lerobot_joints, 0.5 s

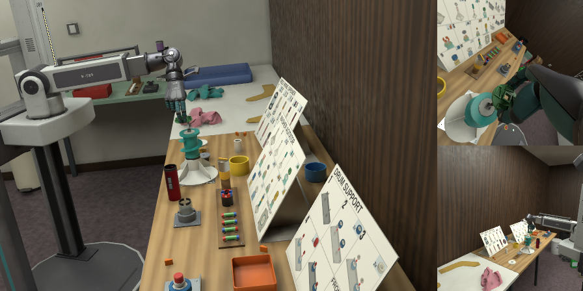R joints -22 93 50 -37 -93 89, 595 98 1025, 1 1 -100, 35 -94 -1, 57, tips 15 11 122, 24 83 123, 6 83 123, -8 29 63, -17 31 56. Torso joints 696. Base. Camera 1333 -1405 1555, -35 86 -37, 94 33 -10
{"j1.pos": -21.5, "j2.pos": 93.3, "j3.pos": 49.7, "j4.pos": -36.6, "j5.pos": -92.9, "j6.pos": 89.3, "grip.pos": 61, "thumb_x.pos": 15.5, "thumb_y.pos": 10.5, "thumb_z.pos": 122.3, "index_x.pos": 24.1, "index_y.pos": 82.5, "index_z.pos": 122.9, "middle_x.pos": 6.3, "middle_y.pos": 82.7, "middle_z.pos": 122.9, "ring_x.pos": -8.0, "ring_y.pos": 28.5, "ring_z.pos": 63.5, "little_x.pos": -17.2, "little_y.pos": 31.2, "little_z.pos": 56.1, "t1.pos": 695.8, "forward.pos": 0.0, "left.pos": 0.0, "turn_left.pos": 0.0}

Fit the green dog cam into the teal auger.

{"j1.pos": -23.4, "j2.pos": 92.3, "j3.pos": 63.6, "j4.pos": -36.6, "j5.pos": -93.3, "j6.pos": 90.7, "grip.pos": 45, "thumb_x.pos": 15.6, "thumb_y.pos": 19.6, "thumb_z.pos": 121.1, "index_x.pos": 23.6, "index_y.pos": 76.7, "index_z.pos": 122.8, "middle_x.pos": 6.1, "middle_y.pos": 76.1, "middle_z.pos": 121.9, "ring_x.pos": -8.6, "ring_y.pos": 28.6, "ring_z.pos": 62.2, "little_x.pos": -16.2, "little_y.pos": 31.3, "little_z.pos": 56.6, "t1.pos": 695.8, "forward.pos": 0.0, "left.pos": 0.0, "turn_left.pos": 0.0}
